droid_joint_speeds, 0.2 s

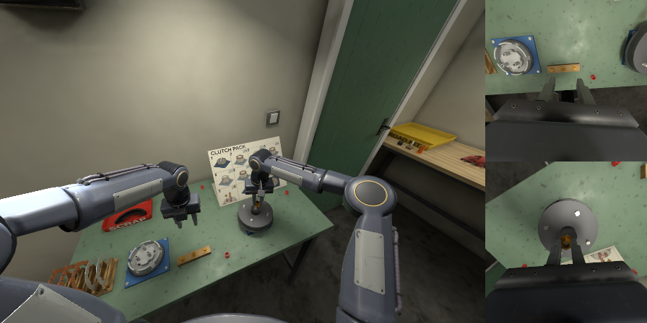R joints 2 56 50 75 -56 84 -134, 528 -28 144, -1 0 -100, -13 99 0, 18. L joints -14 7 -6 111 -22 66 35, 377 221 193, 1 1 -100, 29 -96 0, 41. Torso joints 525. Base. Camera 61 7 704, 80 5 -59, 6 -100 0

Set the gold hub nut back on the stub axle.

[-0.04, 0.08, -0.05, -0.01, -0.06, -0.07, -0.02, 1.00, 0.00, 0.00, 0.00, 0.00, 0.00, 0.00, 0.00, 0.62, 0.000, 0.000, 0.000, 0.00]
